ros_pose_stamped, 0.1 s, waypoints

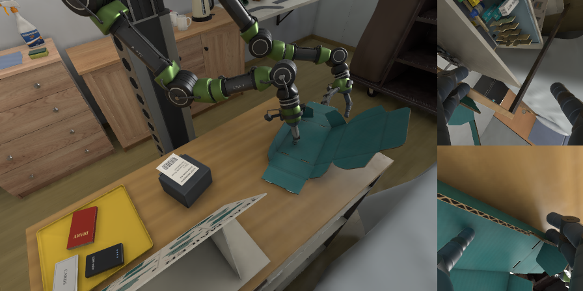R 593 103 856, -9 36 -93, -78 56 29, 91, tips 0 -55 146, 12 54 147, -12 54 147. L 643 424 772, 27 -74 -61, 66 61 -44, 104, tips 0 61 145, 12 -60 147, -12 -60 147. Base. Camera 867 -492 1430, -52 46 -72, 71 70 -8
right_pose: {position: {x: 0.5927, y: 0.1032, z: 0.8560}, orientation: {x: -0.433, y: 0.881, z: 0.184, w: 0.038}}
right_gripper: {position: 0.0914}
right_thumb: {thumb_x: 0.0000, thumb_y: -0.0549, thumb_z: 0.1457}
right_index: {index_x: 0.0115, index_y: 0.0537, index_z: 0.1469}
right_middle: {middle_x: -0.0115, middle_y: 0.0537, middle_z: 0.1468}
left_pose: {position: {x: 0.6425, y: 0.4243, z: 0.7720}, orientation: {x: 0.276, y: 0.853, z: -0.348, w: 0.274}}
left_gripper: {position: 0.1044}
left_thumb: {thumb_x: 0.0000, thumb_y: 0.0614, thumb_z: 0.1453}
left_index: {index_x: 0.0115, index_y: -0.0602, index_z: 0.1470}
left_middle: {middle_x: -0.0115, middle_y: -0.0599, middle_z: 0.1470}
base: {forward: 0.0000, left: 0.0000, turn_left: 0.000}

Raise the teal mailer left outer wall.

right_pose: {position: {x: 0.5879, y: 0.1063, z: 0.8428}, orientation: {x: -0.392, y: 0.895, z: 0.210, w: 0.018}}
right_gripper: {position: 0.0760}
right_thumb: {thumb_x: 0.0000, thumb_y: -0.0485, thumb_z: 0.1465}
right_index: {index_x: 0.0115, index_y: 0.0545, index_z: 0.1468}
right_middle: {middle_x: -0.0115, middle_y: 0.0527, middle_z: 0.1469}
left_pose: {position: {x: 0.6488, y: 0.3980, z: 0.7596}, orientation: {x: 0.312, y: 0.838, z: -0.354, w: 0.273}}
left_gripper: {position: 0.1047}
left_thumb: {thumb_x: 0.0000, thumb_y: 0.0617, thumb_z: 0.1459}
left_index: {index_x: 0.0115, index_y: -0.0606, index_z: 0.1469}
left_middle: {middle_x: -0.0115, middle_y: -0.0603, middle_z: 0.1469}
base: {forward: 0.0001, left: 0.0006, turn_left: 0.000}
